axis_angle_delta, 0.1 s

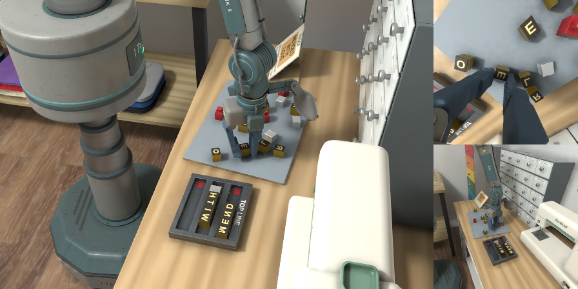R 479 -268 790, 1 0 -100, 95 30 0, 23. Camera 489 -1059 1581, -8 71 -70, 100 9 -2

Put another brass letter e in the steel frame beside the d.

position: 0.0 0.0 0.3; rotation: -0.86 -0.50 0.10 0.1; gripper: 0.0
